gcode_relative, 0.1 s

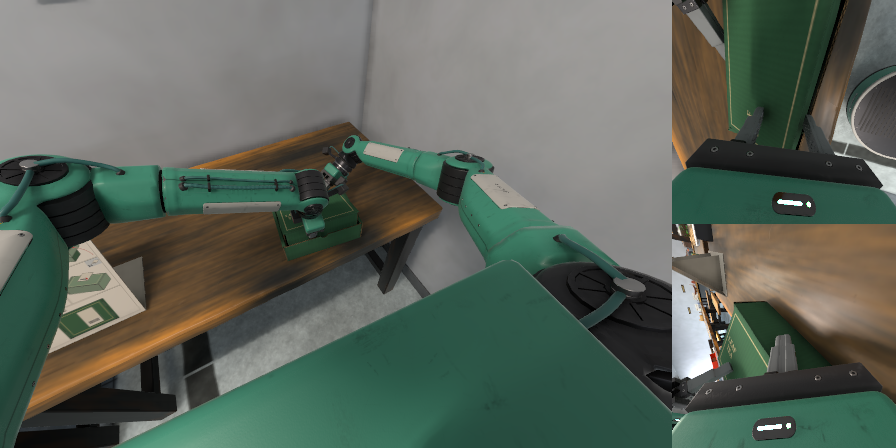R 689 -209 839, -17 78 -60, 38 -51 -77, 0. L 549 -134 892, 34 -2 -94, -94 5 -34, 59. Base. Head -24 52. Camera 125 -33 1445, 56 -25 -79, -41 -91 0

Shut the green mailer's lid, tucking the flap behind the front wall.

T1 G91 G1 X0.0 Y0.0 Z0.0 A0.0 B0.0 C0.0 S0.3
T2 G91 G1 X-3.4 Y0.5 Z-0.8 A0.1 B3.9 C0.0 S75.8
